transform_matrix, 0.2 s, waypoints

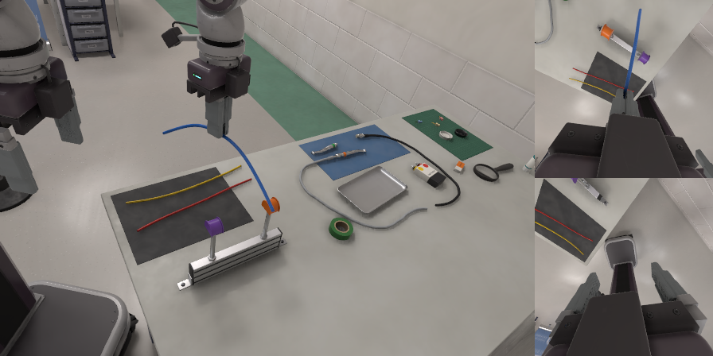R 340 -87 1210, 0 0 -100, 0 -100 0, 94. L 528 82 1191, 3 -3 -100, -49 -87 2, 5. Camera 628 -399 1535, 0 74 -67, 98 13 15
right matrix: 1.000 0.000 -0.002 0.340 0.000 -1.000 -0.001 -0.087 -0.002 0.001 -1.000 1.210; gripper: 0.094
left matrix: 0.872 -0.489 0.027 0.528 -0.488 -0.872 -0.035 0.082 0.041 0.017 -0.999 1.191; gripper: 0.005

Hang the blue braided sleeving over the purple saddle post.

right matrix: 1.000 0.000 0.000 0.339 0.000 -1.000 0.000 -0.086 0.000 0.000 -1.000 1.210
left matrix: 0.781 -0.624 0.028 0.533 -0.623 -0.781 -0.040 0.062 0.047 0.014 -0.999 1.186; gripper: 0.001
